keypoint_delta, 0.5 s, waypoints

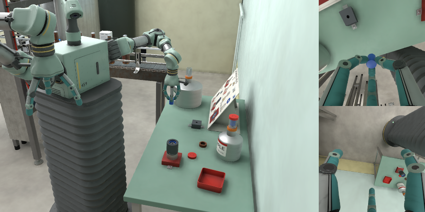R -325 397 794, 0 100 0, 54 0 84, 142, tips 0 -82 147, 71 41 147, -71 41 147. L 79 719 1484, 0 100 -1, -4 -1 -100, 20, tips 0 17 146, 16 -9 146, -15 -9 146. Base. Camera 1680, 1 46 89, 100 -1 0

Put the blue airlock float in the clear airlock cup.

R500500500 L570429688501500517500500488t500491496i488506494m510506495 B500500500
